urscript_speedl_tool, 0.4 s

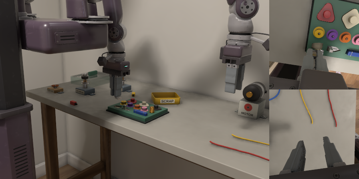R 294 197 759, 0 100 0, -65 0 -76, 40. L -64 284 969, -1 100 0, 76 1 -65, 9. Base. Camera 356, 1 27 96, 100 -2 0

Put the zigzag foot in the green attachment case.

speedl(in_tool([0.000, 0.000, 0.000, 0.00, 0.00, 0.00]), a=5) # right
rq_move(146) # right
speedl(in_tool([0.001, 0.001, 0.011, 0.00, 0.00, 0.00]), a=5) # left
rq_move(255) # left
set_base([0.000, 0.000, 0.000])
